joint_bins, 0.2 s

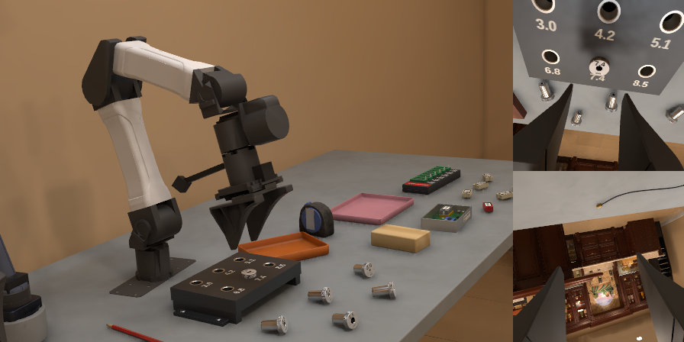R joints -24 -50 148 33 59 -20, 285 -321 120, 80 19 -56, -20 98 5, 75. L joints 10 -18 123 59 89 -1, 273 259 104, 27 -7 -96, 20 98 -1, 51. Camera 846 -806 488, -44 87 -22, 90 44 -6

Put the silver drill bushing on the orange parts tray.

128 128 128 128 128 128 255 129 128 139 116 129 129 173
